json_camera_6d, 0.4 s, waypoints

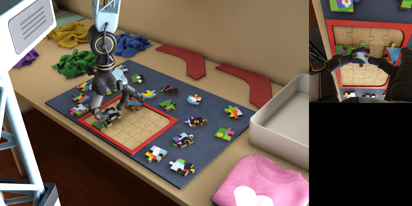R -144 34 1242, 5 82 57, 68 -45 58, 41, tips 0 -34 158, 30 115 164, 0 30 160, -30 115 165. Camera 1520, -4 -82 -56
{"arm": {"position": [-0.144, 0.034, 1.242], "rotation": [-0.733, -0.357, 0.578, 0.678, -0.452, 0.580], "gripper": 0.041, "thumb": [0.000, -0.034, 0.158], "index": [0.030, 0.115, 0.164], "middle": [0.000, 0.030, 0.160], "ring": [-0.030, 0.115, 0.165]}}

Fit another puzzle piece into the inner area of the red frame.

{"arm": {"position": [-0.144, 0.037, 1.243], "rotation": [-0.738, -0.354, 0.575, 0.673, -0.455, 0.584], "gripper": 0.026, "thumb": [0.000, -0.031, 0.158], "index": [0.030, 0.115, 0.165], "middle": [0.000, 0.028, 0.159], "ring": [-0.030, 0.115, 0.164]}}
